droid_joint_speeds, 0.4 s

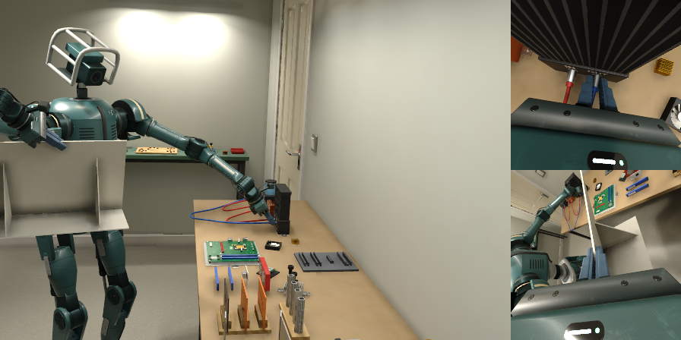R joints 130 70 -118 66 -29 97 -38, 459 -407 466, 12 79 -61, 70 -50 -51, 3. L joints 61 36 -79 42 -140 52 66, 640 486 45, 39 46 -80, 67 -73 -10, 13. Torso joints 489. Base. Camera 1692 -1263 740, -54 81 -23, 83 56 5

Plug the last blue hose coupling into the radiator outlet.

[-0.02, -0.01, 0.00, -0.03, 0.01, 0.01, -0.02, 1.00, -0.09, 0.17, 0.11, 0.18, 0.09, -0.24, 0.11, 1.00, 0.000, 0.000, 0.000, 0.000]
